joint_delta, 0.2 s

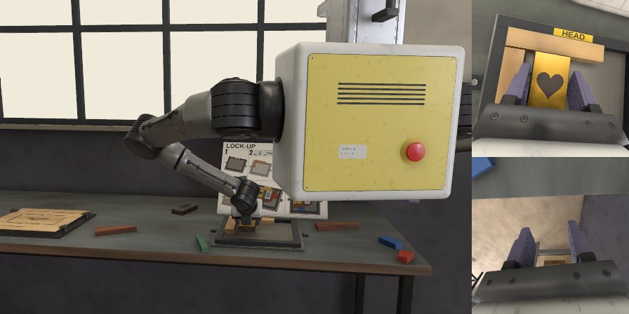R joints 72 73 -89 110 -96 73 -49, 440 -394 973, 1 10 -99, 100 -6 0, 49. L joints 77 39 -124 120 3 -65 -73, 476 147 896, 73 -15 -67, -20 -98 0, 55. Torso joints 411. Base. Camera -685 307 1288, 98 -10 -15, -10 -100 1

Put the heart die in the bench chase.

L489497502489495502501490 B500500500
